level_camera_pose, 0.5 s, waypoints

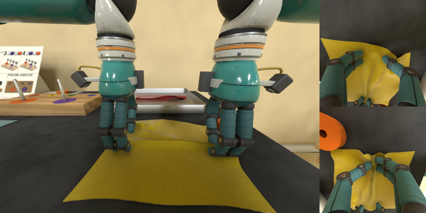R 109 138 169, -1 100 -2, -4 -2 -100, 7, tips 0 -11 144, 12 12 145, -12 13 146. L -72 136 196, -1 100 0, 6 0 100, 44, tips 0 31 145, 12 -30 147, -12 -30 147. Base. Head 0 20. Camera 154, 0 34 94, 100 0 0
R527534292499600498496498400007t500500500i500500500m500500500 L482534299499600500506500600044t500500500i500500500m500500500 B500500500 E500500

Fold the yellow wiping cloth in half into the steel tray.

R527535292499600499496499400045t500480501i500518501m500515501 L482535299499600499506501600046t500503501i500499500
